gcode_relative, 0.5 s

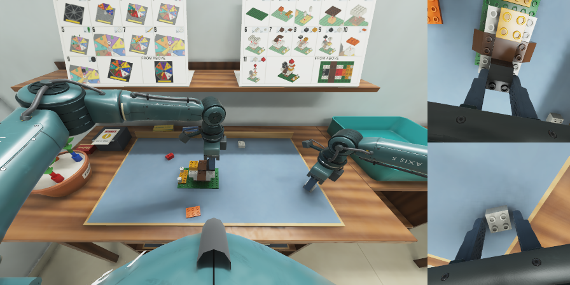R 409 -367 38, 0 -1 -100, 62 -79 1, 41. L 451 5 112, 1 0 -100, 100 -2 1, 31. Base. Head 0 42. Camera 113 0 511, 74 0 -67, 0 -100 0

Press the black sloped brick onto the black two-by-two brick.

T1 G91 G1 X-0.4 Y0.1 Z-8.9
T2 G91 G1 X0.0 Y-0.1 Z1.0 A0.0 B0.0 C0.0 S1.5
